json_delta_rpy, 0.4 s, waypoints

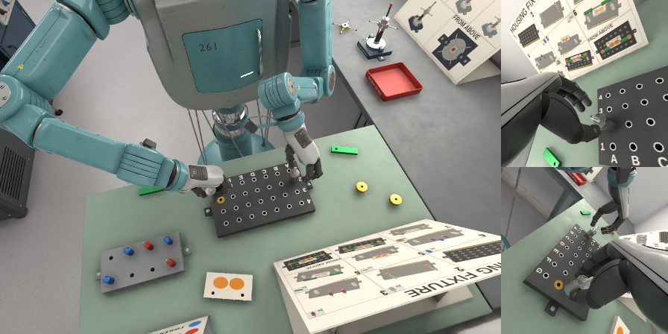R 445 -120 100, 0 -1 -100, 4 100 -1, 19, tips 15 25 124, 23 59 125, 7 59 125. L 439 112 86, 1 0 -100, -88 -47 -1, 35, tips 15 -22 124, 24 -72 125, 6 -72 125. Base. Camera 759 -77 719, -50 9 -86, 25 97 -4

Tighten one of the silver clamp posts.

{"right": {"position": {"x": -8.2, "y": 13.9, "z": -31.0}, "rotation": {"roll": 0.4, "pitch": 0.2, "yaw": 2.0}, "grip": 0.04, "thumb": {"thumb_x": 1.1, "thumb_y": 15.8, "thumb_z": -4.0}, "index": {"index_x": -1.3, "index_y": -7.2, "index_z": -2.6}, "middle": {"middle_x": -0.4, "middle_y": -6.8, "middle_z": -2.8}}, "left": {"position": {"x": -2.2, "y": -7.4, "z": -29.0}, "rotation": {"roll": 0.2, "pitch": 0.2, "yaw": 1.4}, "thumb": {"thumb_x": 0.1, "thumb_y": 0.2, "thumb_z": 0.0}, "index": {"index_x": 0.0, "index_y": -0.1, "index_z": 0.0}, "middle": {"middle_x": 0.0, "middle_y": -0.1, "middle_z": 0.1}}, "base": {"forward": -0.1, "left": -0.1, "turn_left": 0.0}}
